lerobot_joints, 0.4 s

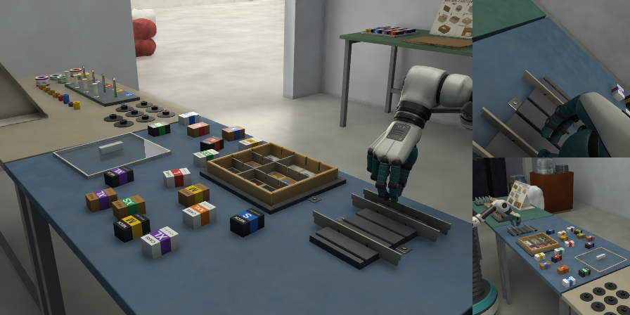R joints -1 17 118 16 -78 5, 433 -288 72, 1 0 -100, 100 6 1, 13, tips 15 33 124, 23 61 125, 6 61 125, -10 40 66, -22 39 60. Torso joints 421. Base. Camera 1221 155 499, -60 -70 -38, -76 65 -2
{"j1.pos": -0.5, "j2.pos": 17.4, "j3.pos": 117.9, "j4.pos": 15.9, "j5.pos": -78.4, "j6.pos": 5.0, "grip.pos": 14, "thumb_x.pos": 14.9, "thumb_y.pos": 33.0, "thumb_z.pos": 123.9, "index_x.pos": 23.4, "index_y.pos": 61.1, "index_z.pos": 125.1, "middle_x.pos": 6.3, "middle_y.pos": 61.2, "middle_z.pos": 124.9, "ring_x.pos": -10.0, "ring_y.pos": 40.1, "ring_z.pos": 66.2, "little_x.pos": -21.7, "little_y.pos": 39.0, "little_z.pos": 59.7, "t1.pos": 421.0, "forward.pos": 0.0, "left.pos": 0.0, "turn_left.pos": 0.0}

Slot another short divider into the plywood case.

{"j1.pos": -1.9, "j2.pos": 16.0, "j3.pos": 114.3, "j4.pos": 14.8, "j5.pos": -73.8, "j6.pos": 3.4, "grip.pos": 13, "thumb_x.pos": 14.8, "thumb_y.pos": 33.6, "thumb_z.pos": 124.0, "index_x.pos": 23.4, "index_y.pos": 61.1, "index_z.pos": 125.1, "middle_x.pos": 6.3, "middle_y.pos": 61.3, "middle_z.pos": 124.9, "ring_x.pos": -10.1, "ring_y.pos": 40.3, "ring_z.pos": 66.0, "little_x.pos": -21.3, "little_y.pos": 39.0, "little_z.pos": 60.0, "t1.pos": 421.0, "forward.pos": 0.0, "left.pos": 0.2, "turn_left.pos": 0.0}
